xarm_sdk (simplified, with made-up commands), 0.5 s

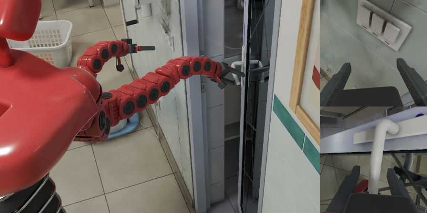R 851 -367 1069, 63 -41 -65, 33 -62 71, 47. L 821 52 1138, 84 -20 -51, -5 -96 29, 80. Camera -573 -894 2352, 61 40 -68, 47 -88 -9
right.set_servo_cartesian([851.3, -367.0, 1069.1, 132.6, -14.9, 43.6])
right.set_gripper_position(495)
left.set_servo_cartesian([820.7, 52.1, 1137.6, 150.6, -54.0, 21.5])
left.set_gripper_position(846)

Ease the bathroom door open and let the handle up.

right.set_servo_cartesian([796.1, -324.2, 1114.3, 132.4, -15.0, 43.4])
right.set_gripper_position(846)
left.set_servo_cartesian([820.7, 52.1, 1137.1, 150.7, -54.0, 21.5])
